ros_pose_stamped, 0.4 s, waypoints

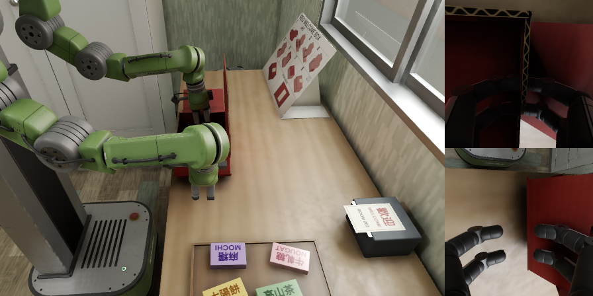R 482 -184 71, -4 50 -87, 3 87 50, 36, tips 18 -26 131, 18 26 130, -18 26 130, -18 -26 130. L 491 131 17, 15 0 -99, 0 100 0, 0, tips 18 10 130, 18 -5 129, -18 -7 130, -18 8 130. Base. Camera 500 -739 646, 5 76 -65, 100 -6 0
right_pose: {position: {x: 0.4823, y: -0.1842, z: 0.0714}, orientation: {x: -0.010, y: -0.966, z: -0.258, w: 0.025}}
right_gripper: {position: 0.0358}
right_thumb: {thumb_x: 0.0182, thumb_y: -0.0261, thumb_z: 0.1306}
right_index: {index_x: 0.0184, index_y: 0.0258, index_z: 0.1303}
right_middle: {middle_x: -0.0184, middle_y: 0.0263, middle_z: 0.1305}
right_ring: {ring_x: -0.0184, ring_y: -0.0255, ring_z: 0.1303}
left_pose: {position: {x: 0.4915, y: 0.1310, z: 0.0167}, orientation: {x: 0.002, y: 0.997, z: 0.000, w: 0.074}}
left_gripper: {position: 0.0000}
left_thumb: {thumb_x: 0.0184, thumb_y: 0.0095, thumb_z: 0.1296}
left_index: {index_x: 0.0184, index_y: -0.0048, index_z: 0.1292}
left_middle: {middle_x: -0.0184, middle_y: -0.0071, middle_z: 0.1298}
left_ring: {ring_x: -0.0184, ring_y: 0.0075, ring_z: 0.1295}
base: {forward: 0.0000, left: 0.0000, turn_left: 0.000}

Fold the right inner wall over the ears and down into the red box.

right_pose: {position: {x: 0.4825, y: -0.1840, z: 0.0716}, orientation: {x: -0.008, y: -0.967, z: -0.253, w: 0.024}}
right_gripper: {position: 0.0356}
right_thumb: {thumb_x: 0.0182, thumb_y: -0.0260, thumb_z: 0.1306}
right_index: {index_x: 0.0184, index_y: 0.0259, index_z: 0.1302}
right_middle: {middle_x: -0.0184, middle_y: 0.0274, middle_z: 0.1307}
right_ring: {ring_x: -0.0184, ring_y: -0.0257, ring_z: 0.1302}
left_pose: {position: {x: 0.4916, y: 0.1330, z: 0.0007}, orientation: {x: 0.004, y: 0.996, z: 0.001, w: 0.087}}
left_thumb: {thumb_x: 0.0184, thumb_y: 0.0028, thumb_z: 0.1255}
left_index: {index_x: 0.0184, index_y: 0.0058, index_z: 0.1234}
left_middle: {middle_x: -0.0184, middle_y: 0.0059, middle_z: 0.1223}
left_ring: {ring_x: -0.0184, ring_y: -0.0051, ring_z: 0.1223}
base: {forward: 0.0000, left: 0.0001, turn_left: 0.000}
